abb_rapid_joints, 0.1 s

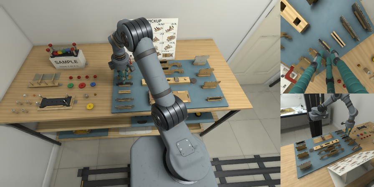R joints -18 -10 44 90 -14 53 -77, 580 242 80, 0 0 -100, -100 0 0, 28. Torso joints 774. Base. Camera 10 165 775, 54 -3 -84, -6 -100 0
MoveAbsJ [-17.9,-9.6,44.2,90.1,-13.9,53.0,-76.7], vmax, fine, tool0;
g_MoveTo 28.4;
Set_torso [774.0];
Set_base [0.0,0.0,0.0];

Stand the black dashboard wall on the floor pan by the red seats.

MoveAbsJ [-17.9,-9.6,45.1,90.2,-13.5,51.8,-76.3], vmax, fine, tool0;
